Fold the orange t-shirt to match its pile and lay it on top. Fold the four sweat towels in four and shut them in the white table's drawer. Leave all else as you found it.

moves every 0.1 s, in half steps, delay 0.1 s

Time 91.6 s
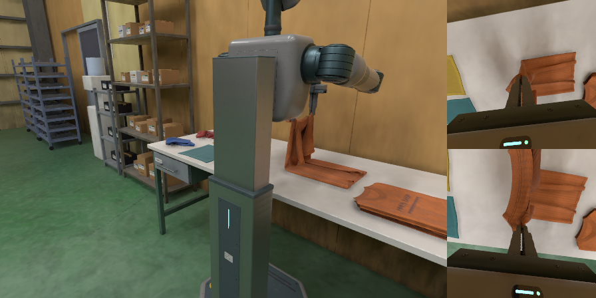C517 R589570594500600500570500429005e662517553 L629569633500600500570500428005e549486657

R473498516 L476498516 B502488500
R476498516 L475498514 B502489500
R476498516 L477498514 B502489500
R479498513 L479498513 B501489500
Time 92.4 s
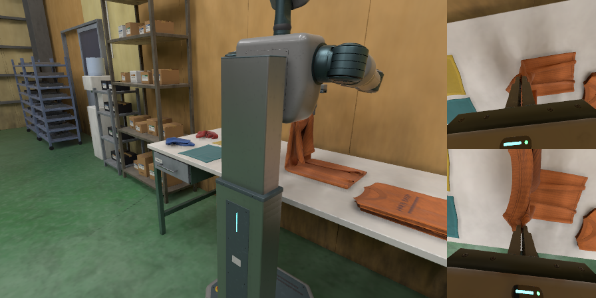C517 R589570593500600500570500429005e662516554 L629569633500600500570500428005e548486655

R486498509 L487500507e492498503 B501494500
R489498506 L489500506 B501494500
R489498503 L489496503 B501495500
R492498500 L490496501 B500496500
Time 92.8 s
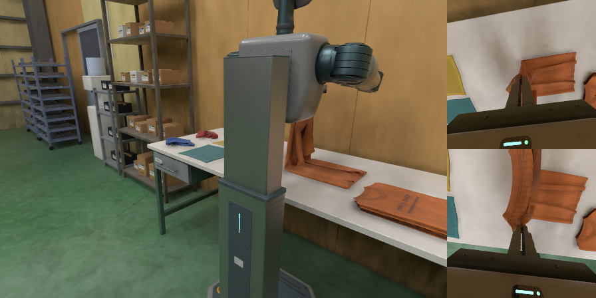C517 R589570594500600500570500429005e662516554 L629569634500600500570500428005e548485654

R493498501 L493498501 B500497499
B500497500
R496498499 L497498500
R499498499 L499498499
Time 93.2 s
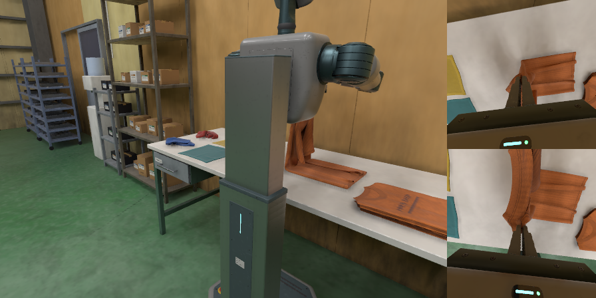C517 R589570594500600500570500429005e662516554 L629569633500600500570500428005e548485654

hold
hold
hold
hold
hold
